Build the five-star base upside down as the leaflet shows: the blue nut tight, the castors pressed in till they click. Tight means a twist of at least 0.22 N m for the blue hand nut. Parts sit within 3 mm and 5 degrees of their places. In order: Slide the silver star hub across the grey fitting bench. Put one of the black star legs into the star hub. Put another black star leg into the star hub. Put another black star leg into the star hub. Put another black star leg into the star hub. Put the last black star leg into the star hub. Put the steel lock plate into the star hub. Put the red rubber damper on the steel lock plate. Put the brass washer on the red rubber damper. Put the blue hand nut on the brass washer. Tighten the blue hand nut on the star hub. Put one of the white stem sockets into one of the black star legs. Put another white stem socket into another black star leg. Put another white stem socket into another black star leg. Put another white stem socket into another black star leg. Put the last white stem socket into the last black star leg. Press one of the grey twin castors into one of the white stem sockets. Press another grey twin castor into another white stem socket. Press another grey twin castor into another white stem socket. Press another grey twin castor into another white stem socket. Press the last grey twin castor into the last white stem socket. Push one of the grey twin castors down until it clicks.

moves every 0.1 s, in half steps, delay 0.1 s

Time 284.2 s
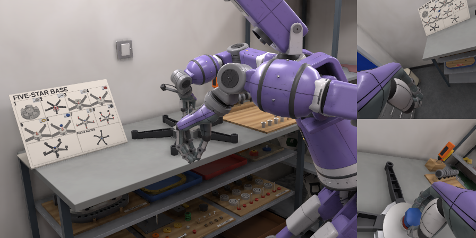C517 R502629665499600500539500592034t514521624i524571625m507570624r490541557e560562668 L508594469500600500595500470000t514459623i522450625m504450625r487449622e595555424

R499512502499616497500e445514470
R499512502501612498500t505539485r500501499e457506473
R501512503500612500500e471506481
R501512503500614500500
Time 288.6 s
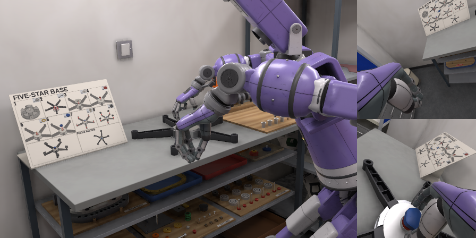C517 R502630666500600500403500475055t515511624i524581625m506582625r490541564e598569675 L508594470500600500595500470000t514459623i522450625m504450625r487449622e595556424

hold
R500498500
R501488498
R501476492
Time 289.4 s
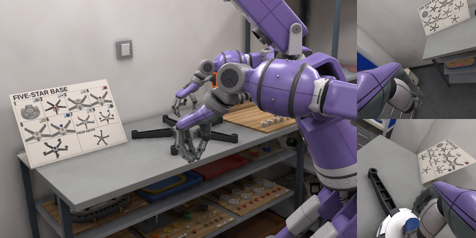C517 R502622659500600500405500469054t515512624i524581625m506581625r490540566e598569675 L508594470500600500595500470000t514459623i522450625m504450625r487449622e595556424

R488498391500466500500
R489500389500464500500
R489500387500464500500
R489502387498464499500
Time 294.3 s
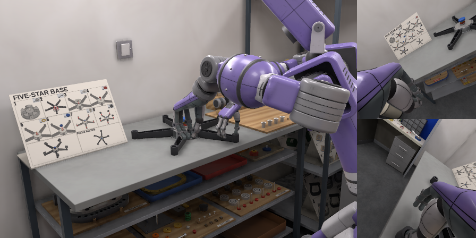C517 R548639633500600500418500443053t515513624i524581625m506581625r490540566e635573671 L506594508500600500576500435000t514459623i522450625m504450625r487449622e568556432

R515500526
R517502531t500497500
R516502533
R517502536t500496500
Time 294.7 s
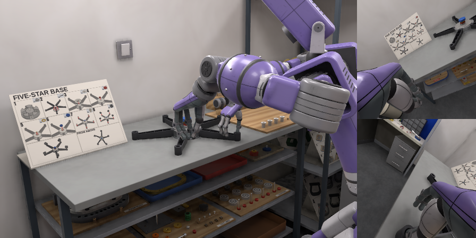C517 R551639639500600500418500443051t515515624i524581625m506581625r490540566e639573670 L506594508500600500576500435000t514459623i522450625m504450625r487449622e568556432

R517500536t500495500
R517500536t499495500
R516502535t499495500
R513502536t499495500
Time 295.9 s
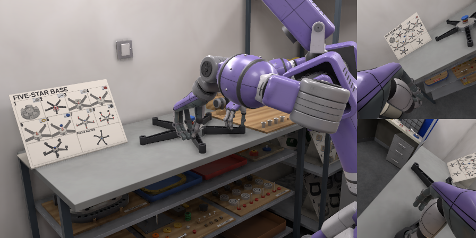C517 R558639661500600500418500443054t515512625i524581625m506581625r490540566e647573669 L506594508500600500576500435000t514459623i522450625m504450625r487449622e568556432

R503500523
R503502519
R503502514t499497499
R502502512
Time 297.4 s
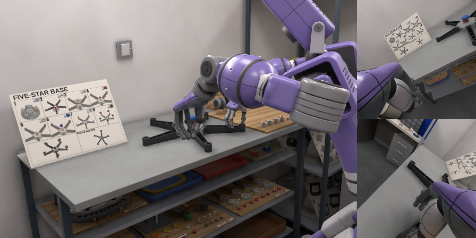C517 R559639664500600500418500443056t513510624i524581625m506581625r490540566e648573669 L506594508500600500576500435000t514459623i522450625m504450625r487449622e568556432

R501500487
R501500487t502501500
R501500487
R500500489t502501500e502490501
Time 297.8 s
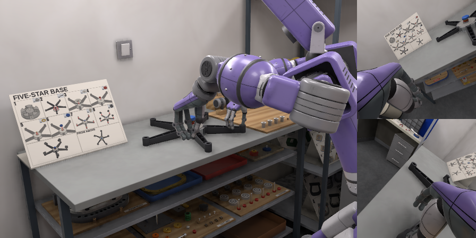C517 R559639662500600500418500443055t513511624i524581625m506581625r490540566e648573669 L506594508500600500576500435000t514459623i522450625m504450625r487449622e568556432

Rt503501500e500494500
R500500496
hold
Rt504501501
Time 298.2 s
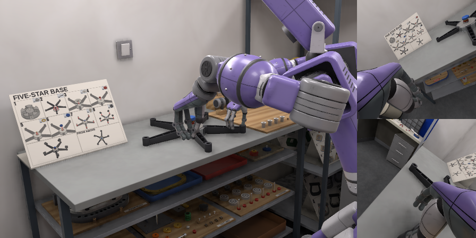C517 R559639661500600500418500443054t513512624i524581625m506581625r490540566e648572669 L506594508500600500576500435000t514459623i522450625m504450625r487449622e568555432

hold
R502502496t505501501
R501502494t505501500
R501502494t505501500
R501502494
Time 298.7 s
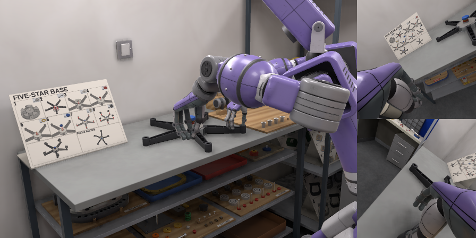C517 R559639660500600500418500443054t514512625i524581625m506581625r490540566e648572669 L506594508500600500576500435000t514459623i522450625m504450625r487449622e568555432

R501502494
hold
R502502496t504500500
hold
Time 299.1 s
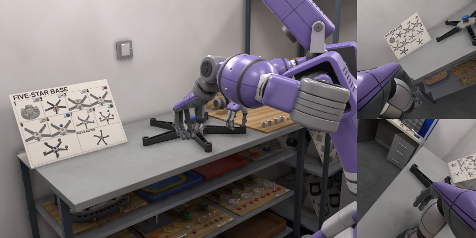C517 R559639659500600500418500443053t515513625i524581625m506581625r490540566e648572669 L506594508500600500576500435000t514459623i522450625m504450625r487449622e568555432

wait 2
R501500503
R501500507t504499500
R501502509t503499500
R501502509t502498500
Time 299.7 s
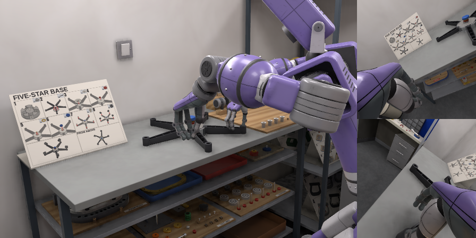C517 R559639660500600500418500443052t517514624i524581625m506581625r490540566e648572669 L506594508500600500576500435000t514459623i522450625m504450625r487449622e568555432

R502500512
R502500512t500497500
R502500510
R501500509t499497500
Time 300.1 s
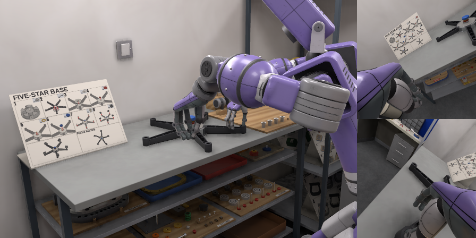C517 R560639662500600500418500443052t517514624i524581625m506581625r490540566e648572669 L506594508500600500576500435000t514459623i522450625m504450625r487449622e568555432

Rt499497500
R501500503t499497500
Rt499497500
hold
hold
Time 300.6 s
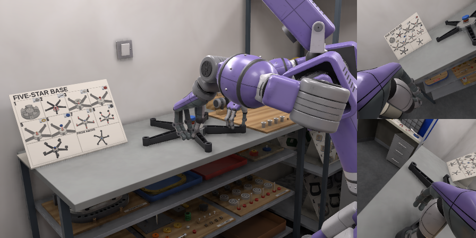C517 R560639663500600500418500443054t515512624i524581625m506581625r490540566e648572669 L506594508500600500576500435000t514459623i522450625m504450625r487449622e568555432

R501500498
R500500496
R501500494
R501500494
Rt500498501
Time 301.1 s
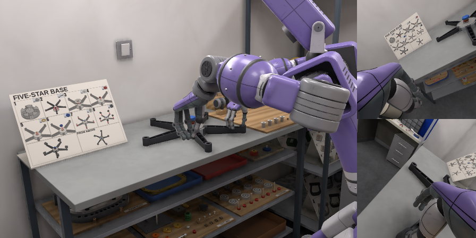C517 R560639662500600500418500443054t515512624i524581625m506581625r490540566e648572669 L506594508500600500576500435000t514459623i522450625m504450625r487449622e568555432

hold
hold
R500502500t501499500
R500500500
R500490500
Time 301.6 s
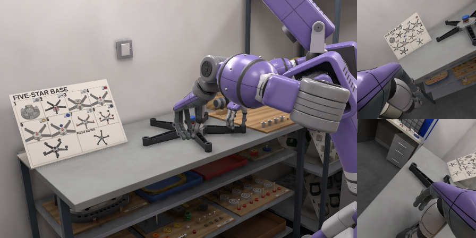C517 R560639661500600500418500443054t514512625i524581625m506581625r490540566e648572669 L506594508500600500576500435000t514459623i522450625m504450625r487449622e568555432

R499476502
R495460507
R488454517500502500500t500501500
R475464539500506500500
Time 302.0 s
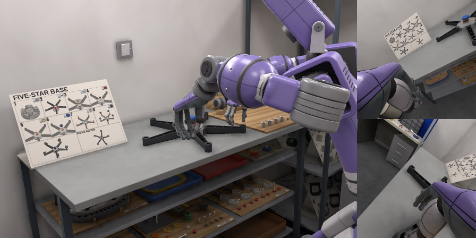C517 R559633662500600500417500443055t515511625i524581625m506581625r490540566e649571669 L506594508500600500576500435000t514459623i522450625m504450625r487449622e568555432

R461480562500508500500
R453492574500510500500
R450498577500510500500e437498506
R453500574502510501500
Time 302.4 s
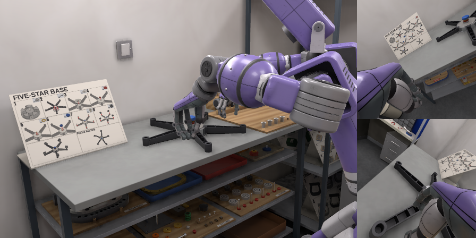C517 R551629675500600499414500449054t515512625i524581625m506581625r490540566e642571670 L506594508500600500576500435000t514459623i522450625m504450625r487449622e568555432

R458500569502508501500
R464502559502508501500
R470500546502506501500
R479500534502504501500
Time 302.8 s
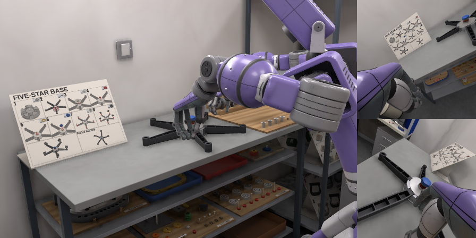C517 R542629689500600500411500454054t515512625i524581625m506581625r490540566e626572670 L506594508500600500576500435000t514459623i522450625m504450625r487449622e568555432

R485500524502504501500
R493500512
hold
R500500500
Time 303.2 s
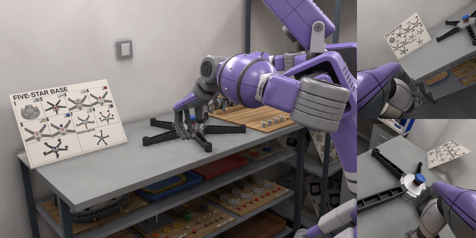C517 R540629692499600500410500455054t515512625i524581625m506581625r490540566e623572670 L506594508500600500576500435000t514459623i522450625m504450625r487449622e569555432

hold
B501500500
B508496500
B521490499
B535483498
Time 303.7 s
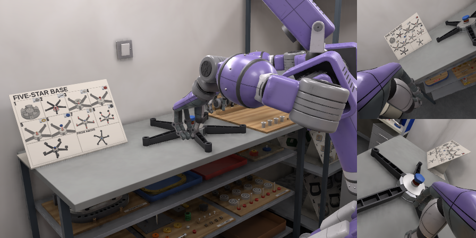C517 R539629693499600501410500456054t515512625i524581625m506581625r490540566e622572671 L506594509499600500576501435000t514459623i522450625m504450625r487449622e568555433

B546478498
B551476498
B549476498
B541480498
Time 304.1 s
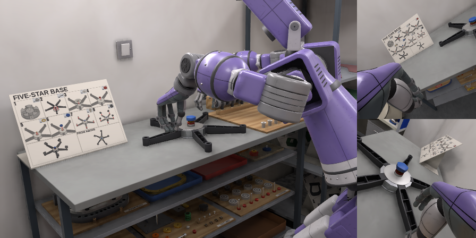C517 R526630711499600500410500456054t515512625i524581625m506581625r490540566e612572686 L492594527500600500576500434000t514459623i522450625m504450625r487449622e556555448

B529485499
B515493499
R504496495500500500500
hold
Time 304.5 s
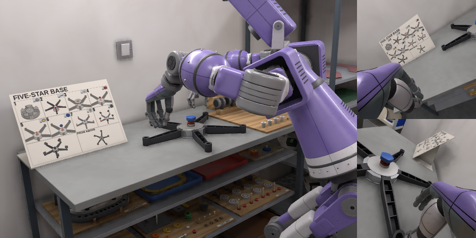C517 R520630722500600500410500456054t515512625i524581625m506581625r490540566e603572698 L484595538500600499575500434000t514459623i522450625m504450625r487449622e546555461

hold
hold
hold
hold
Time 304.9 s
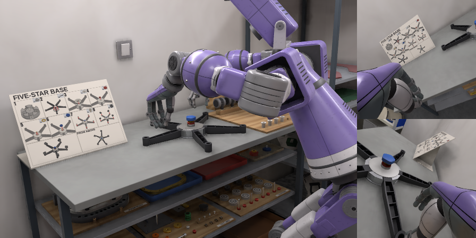C517 R520630721500600500410500456054t515512625i524581625m506581625r490540566e603572697 L485594537500600500575500434000t514459623i522450625m504450625r487449622e546555460

hold
R498510499
R496522498
R496530498
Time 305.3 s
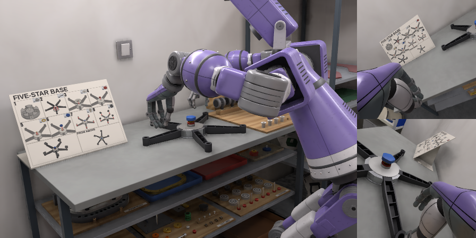C517 R520631721500600500410500456054t515512625i524581625m506581625r490540566e603573697 L485594537500600500575500434000t514459623i522450625m504450625r487449622e546555460

R496532498
R498530499
R498526499
R500518500
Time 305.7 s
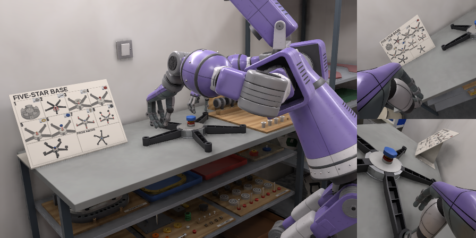C517 R520637720500600500410500456054t515512625i524581625m506581625r490540566e602575697 L485594537500600500575500434000t514459623i522450625m504450625r487449622e546555460

R500510500
R503506499
R505502498
R507500499
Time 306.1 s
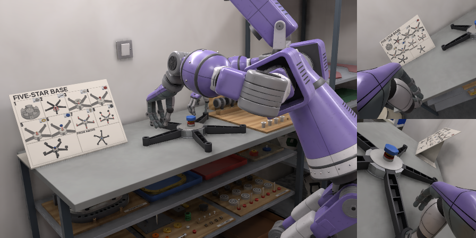C517 R520639720500600500410500456054t515512625i524581625m506581625r490540566e601576696 L485594537500600500575500434000t514459623i522450625m504450625r487449622e546555460

R507500499
hold
hold
R500498500t500500499
R497492501
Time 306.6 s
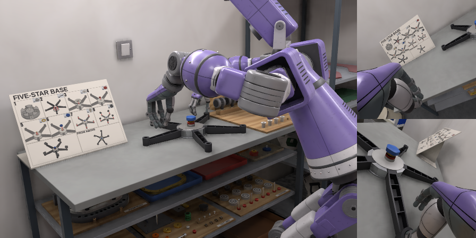C517 R521639720500600500410500456054t515512625i524581625m506581625r490540566e603576697 L485594537500600500575500434000t514459623i522450625m504450625r487449622e546555460

R497484501
R498474499
R500464500
R500458500
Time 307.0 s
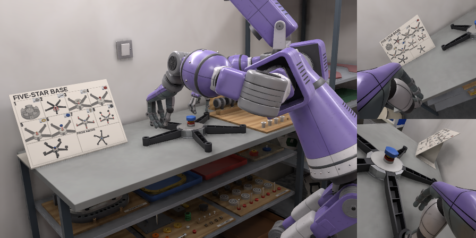C517 R520636720500600500410500456054t515512624i524581625m506581625r490540566e603575697 L485594537500600500575500434000t514459623i522450625m504450625r487449622e546555460

R500472500
hold
hold
hold
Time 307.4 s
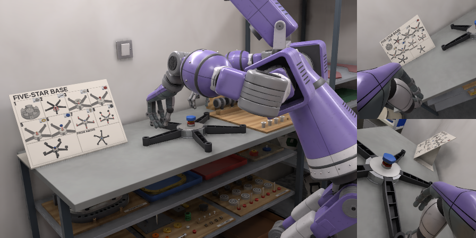C517 R520630720500600500410500456054t515512624i524581625m506581625r490540566e604573697 L485594537500600500575500434000t514459623i522450625m504450625r487449622e546555460

R502510501
R504518500501500498500
R504528500
R503530499
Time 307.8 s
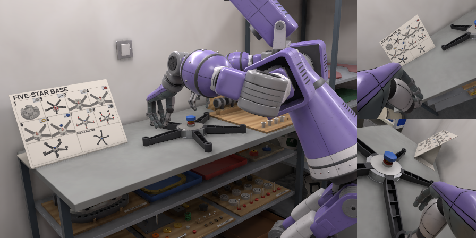C517 R521633720500600500410500457054t515512624i524581625m506581625r490540566e604574697 L485594537500600500575500434000t514459623i522450625m504450625r487449622e546555460

R500530500
R500524500
R500516500
R500510500
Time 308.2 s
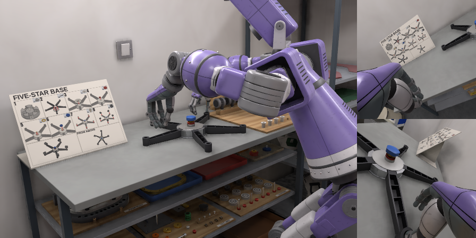C517 R521639720500600500410501457054t515512624i524581625m506581625r490540566e603576697 L485594537500600500575500434000t514459623i522450625m504450625r487449622e546555460

R497506501t500500501
hold
hold
hold
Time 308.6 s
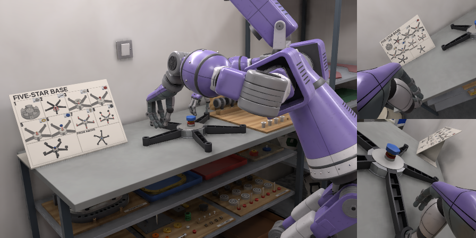C517 R521640720500600500410501456053t515513625i524581625m506581625r490540566e602577697 L485594537500600500575500434000t514459623i522450625m504450625r487449622e546555460

R497500501
R495500502
hold
Rt500499499
hold
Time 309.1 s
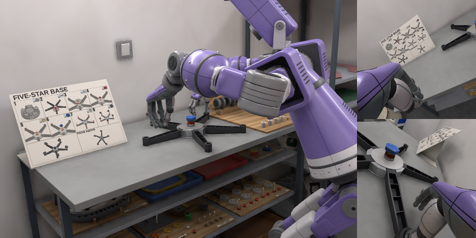C517 R520640720500600500410501456054t515512625i524581625m506581625r490540566e602577697 L485594537500600500575500434000t514459623i522450625m504450625r487449622e546555460

hold
hold
R500498500
R500490500
R500478500
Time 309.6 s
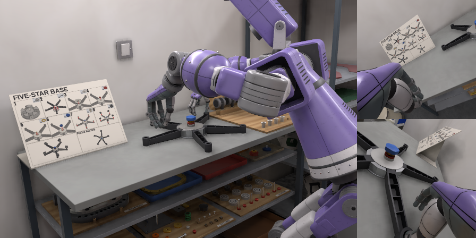C517 R520639720500600500410501456054t515512624i524581625m506581625r490540566e602577697 L485594537500600500575500434000t514459623i522450625m504450625r487449622e546555460

R492470492t500501500
R480470481498498499500
R465482465498496499500
R455494457500494500500
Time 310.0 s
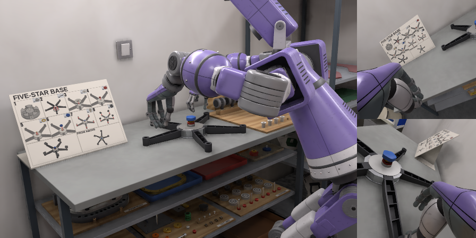C517 R518633718501600500410500456054t515512624i524581625m506581625r490540566e601575697 L485594537500600500575500434000t514459623i522450625m504450625r487449622e546555460

R455500457499494502500
R464500463499496502500
R474500474500496500500
R483498484
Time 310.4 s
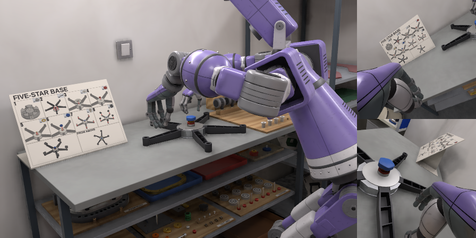C517 R509633709500600500412500453054t515512624i524581625m506581625r490540566e596575696 L485594537500600500575500434000t514459623i522450625m504450625r487449622e546555460

R491500492
hold
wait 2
B500500501
B508496509
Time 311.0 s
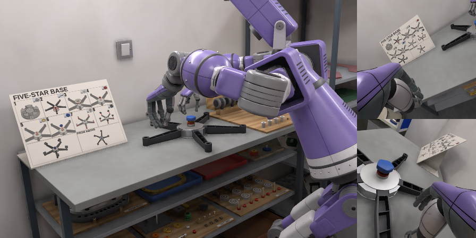C517 R508633708500600500412500452054t515512624i524581625m506581625r490540566e594575695 L485594537500600500575500434000t514459623i522450625m504450625r487449622e546555460

B521488524
B535481539
B545476550
B548476552
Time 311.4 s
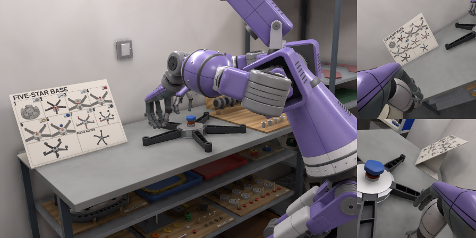C517 R495633708500600500415500447054t515512624i524581625m506581625r490540566e582575701 L483594536499600500579501439000t514459623i522450625m504450625r487449622e548555464

B542478547
B531484535
B516492519
hold
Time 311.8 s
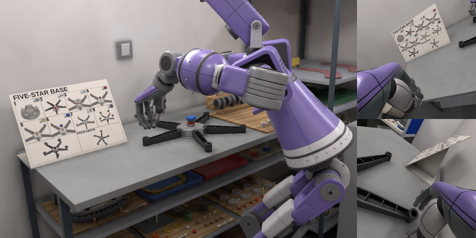C517 R464634708501600500423500436054t515512624i524581625m506581625r490540566e552575712 L475595536500600500587500450000t514459623i522450625m504450625r487449622e551555472

hold
R503496497499500502500
hold
hold
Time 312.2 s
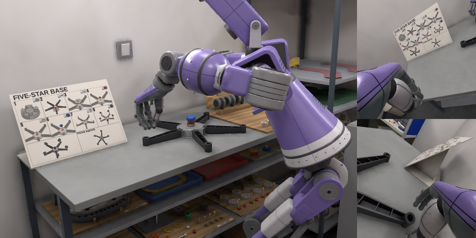C517 R463633707500600500424500435054t515512624i524581625m506581625r490540566e551575712 L476594535500600500587500451000t514459623i522450625m504450625r487449622e551555473

hold
hold
R497514497
R493530495502498501500
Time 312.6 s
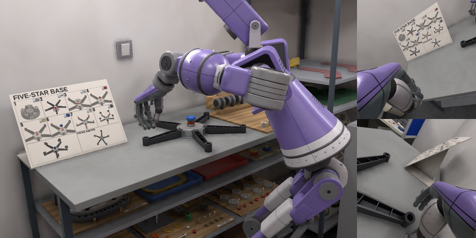C517 R463633707500600499424500435054t515512624i524581625m506581625r490540566e551575712 L476594535500600500587500451000t514459623i522450625m504450625r487449622e551555473

R493544495
R494550498
R498544499
R500528500
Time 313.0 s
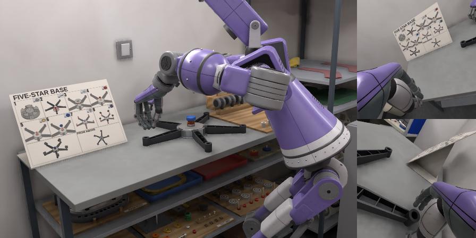C517 R462641706500600500425500434054t515512624i524581625m506581625r490540566e549578711 L476594535500600500587500451000t514459623i522450625m504450625r487449622e551555473

R503514503
R505504504
R506500507
R506500507
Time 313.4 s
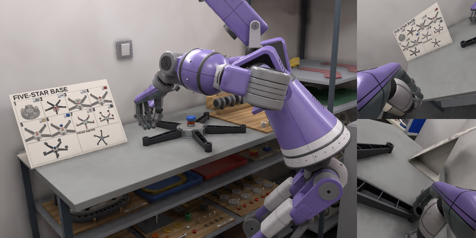C517 R462645707500600500424500434054t515512624i524581625m506581625r490540566e548580710 L476594535500600500587500451000t514459623i522450625m504450625r487449622e551555473

R505500509
R506500507
hold
hold
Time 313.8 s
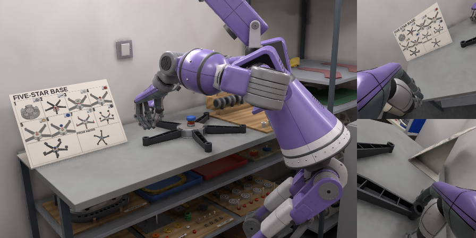C517 R464645708500600500425500434054t515512624i524581625m506581625r490540566e549580711 L476594535500600500587500451000t514459623i522450625m504450625r487449622e551555473

R493498495
R489492489
R492478488
R496466494
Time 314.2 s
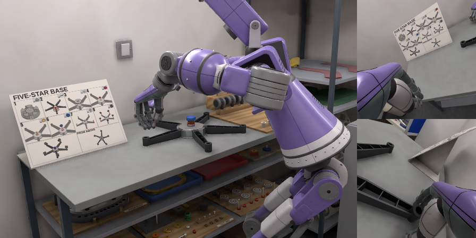C517 R463645708500600500424500434054t515512624i524581625m506581625r490540566e549580711 L476594535500600500587500451000t514459623i522450625m504450625r487449622e551555473

R499458497
R500458500
R500472500
hold
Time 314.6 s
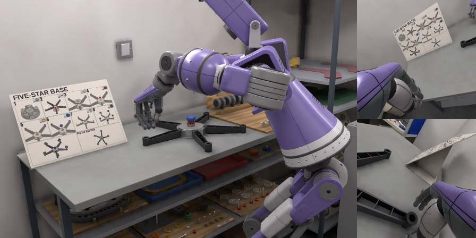C517 R462637707500600500424500435054t515512624i524581625m506581625r490540566e550576712 L476594535500600500587500451000t514459623i522450625m504450625r487449622e551555473

hold
hold
R500486500
R502468496500498500500
R503450484500492500500
